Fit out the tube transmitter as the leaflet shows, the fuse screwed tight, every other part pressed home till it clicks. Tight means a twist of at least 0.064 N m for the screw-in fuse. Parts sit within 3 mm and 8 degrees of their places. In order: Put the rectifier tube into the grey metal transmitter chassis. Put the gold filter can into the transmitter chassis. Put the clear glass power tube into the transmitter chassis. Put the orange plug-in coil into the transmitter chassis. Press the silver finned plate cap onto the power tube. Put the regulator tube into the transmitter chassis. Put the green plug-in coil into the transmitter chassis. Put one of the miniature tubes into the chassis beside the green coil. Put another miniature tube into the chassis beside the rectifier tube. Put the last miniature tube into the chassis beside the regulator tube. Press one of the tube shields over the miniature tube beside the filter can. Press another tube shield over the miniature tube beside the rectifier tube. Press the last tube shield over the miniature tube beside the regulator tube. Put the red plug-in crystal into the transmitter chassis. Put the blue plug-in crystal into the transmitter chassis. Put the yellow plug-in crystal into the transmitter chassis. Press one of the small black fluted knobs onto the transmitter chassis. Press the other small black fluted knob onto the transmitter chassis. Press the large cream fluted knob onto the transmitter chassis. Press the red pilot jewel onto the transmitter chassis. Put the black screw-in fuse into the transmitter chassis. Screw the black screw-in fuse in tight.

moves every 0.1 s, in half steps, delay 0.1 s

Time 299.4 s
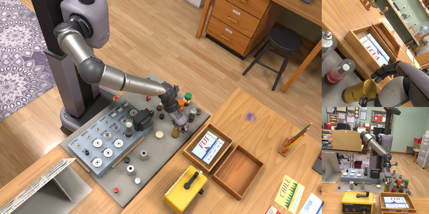C555 R537748395499600500575501434039t513515604i520566605m505567605r492534555e451671402

Rt500503500i500495500m500496500
R500504502i500495500m500496500
Rt500499500i500499500m500496500
Ri500501500m500496500
Rt500502500i500498500m500499500
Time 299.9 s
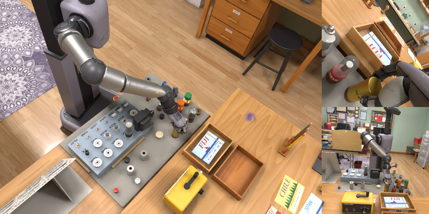C555 R537750395500600500575500434031t512517604i520561606m505560605r492534555e452672402

Rt501513498i499493499m500497499r500500499
R500492504t502522494i499489497m500493497r500500497
R500484504t502520495i499491498
R500468502t502519495i499489497m500492497
R498456502t502519495r500500498
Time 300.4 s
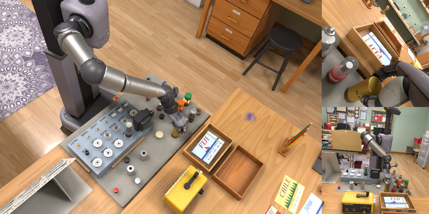C555 R537749396499600500575501434028t512519604i520560605m505559605r492534553e452672402

R498454502m500491498r500500498
R498460502t502522494i498487497m499490497r500500498
R500474502t503525492i498486496m499489496r500500498
R500484502r500500498
Rr500501498
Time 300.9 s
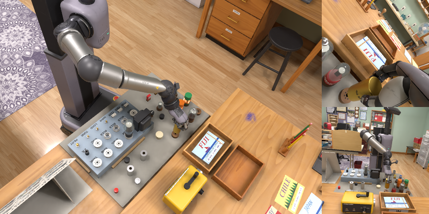C555 R537742395500600500575500434027t512519604i520559605m505558605r492534550e450668402

Rr500501498
hold
hold
R498472502t503525492r500501499
R496444502e482486495
R490402498500500498500
